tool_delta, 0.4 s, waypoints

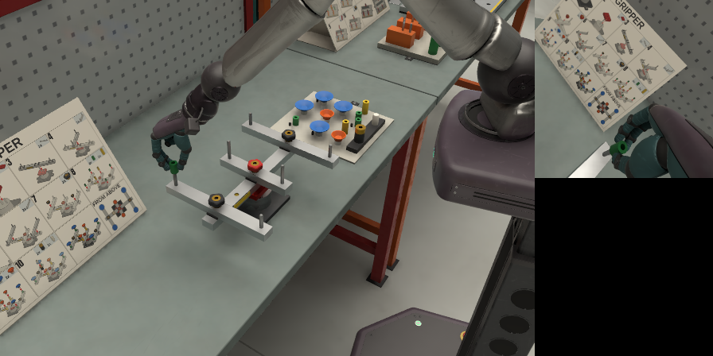R -203 745 913, 0 100 0, -98 0 22, 10, tips 15 34 124, 24 61 125, 7 57 126, -10 43 56, -22 42 51. Base. Camera 909, 0 65 76, 100 0 0

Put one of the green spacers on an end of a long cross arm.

R498501508499499500490t500507498i499496499m500497499r500499500l500500500 B500500500
